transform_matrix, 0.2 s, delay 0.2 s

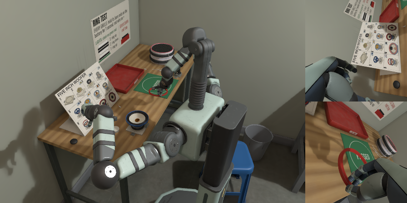R 440 -305 111, 1 0 -100, 75 -67 0, 2, tips 13 32 104, 20 47 105, 5 47 105, -8 36 47. L 461 273 308, 40 6 -91, -79 52 -32, 45, tips 13 0 104, 13 -78 105, 5 -37 63, -8 -34 55. Base. Camera -297 824 1089, 46 -65 -61, -81 -58 1
right matrix: 0.666 0.746 0.008 0.440 0.746 -0.666 0.001 -0.305 0.006 0.005 -1.000 0.111; gripper: 0.002; thumb: 0.013 0.032 0.104; index: 0.020 0.047 0.105; middle: 0.005 0.047 0.105; ring: -0.008 0.036 0.047
left matrix: -0.458 -0.792 0.404 0.461 -0.851 0.522 0.057 0.273 -0.256 -0.318 -0.913 0.308; gripper: 0.045; thumb: 0.013 0.000 0.104; index: 0.013 -0.078 0.105; middle: 0.005 -0.037 0.063; ring: -0.008 -0.034 0.055
base: 0.000 0.000 0.000

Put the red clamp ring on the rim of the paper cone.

right matrix: 0.564 0.826 0.007 0.422 0.826 -0.564 -0.001 -0.214 0.003 0.007 -1.000 0.111; gripper: 0.000; thumb: 0.013 0.043 0.100; index: 0.019 0.041 0.103; middle: 0.005 0.041 0.103; ring: -0.008 0.035 0.048
left matrix: -0.459 -0.792 0.403 0.460 -0.851 0.522 0.056 0.274 -0.254 -0.317 -0.914 0.308; gripper: 0.044; thumb: 0.013 0.000 0.105; index: 0.013 -0.078 0.106; ring: -0.008 -0.034 0.056
